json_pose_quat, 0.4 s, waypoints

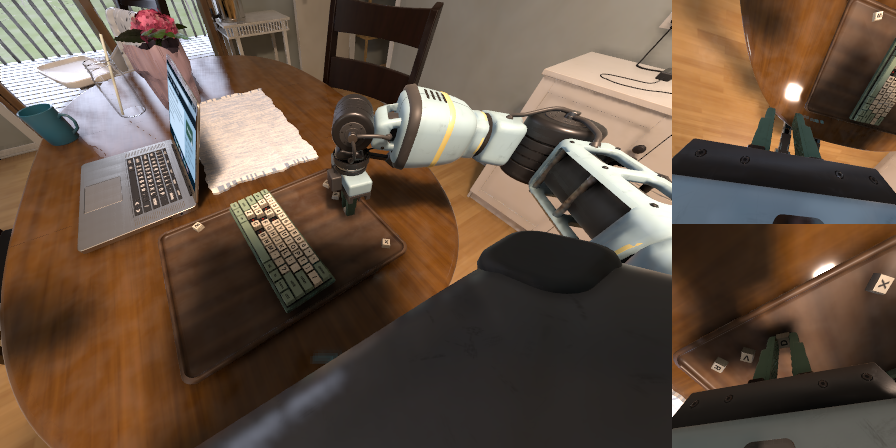R 515 -237 26, 0 0 -100, -98 17 0, 17. L 406 263 259, -1 0 -100, 11 -99 0, 25. Base. Camera 212 -36 428, 53 -29 -79, -48 -88 0
{"right": {"position": [0.515, -0.237, 0.026], "rotation": [0.001, 0.643, -0.766, 0.001], "gripper": 0.017}, "left": {"position": [0.406, 0.263, 0.259], "rotation": [0.001, 0.998, 0.058, -0.006], "gripper": 0.025}, "base": [0.000, 0.000, 0.000]}

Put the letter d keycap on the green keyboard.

{"right": {"position": [0.517, -0.230, 0.054], "rotation": [0.001, 0.628, -0.778, 0.001], "gripper": 0.011}}
